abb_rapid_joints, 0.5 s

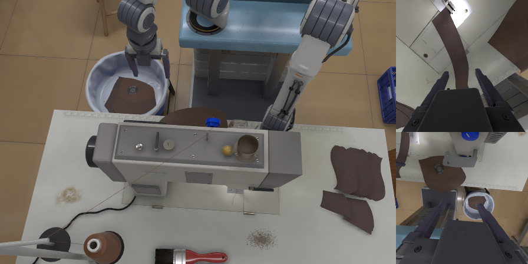R joints 32 -2 131 0 51 -32, 511 -331 289, 0 0 -100, 0 -100 0, 80. L joints -24 48 116 0 16 -12, 627 27 37, 0 0 -100, -60 -80 0, 66. Torso joints 717. Camera 1018 -156 1122, -37 -3 -93, -7 100 -1
T_ROB_R: MoveAbsJ [32.2,-2.0,130.8,0.0,51.2,-32.2], vmax, fine, tool0;
T_ROB_R: g_MoveTo 80.0;
T_ROB_L: MoveAbsJ [-24.5,47.9,116.4,-0.4,15.7,-12.3], vmax, fine, tool0;
T_ROB_L: g_MoveTo 66.0;
Set_torso [716.9];

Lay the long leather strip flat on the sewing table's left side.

T_ROB_R: MoveAbsJ [32.1,-1.9,130.7,0.0,51.2,-32.1], vmax, fine, tool0;
T_ROB_L: MoveAbsJ [-24.0,52.4,115.5,-0.4,12.1,-13.4], vmax, fine, tool0;
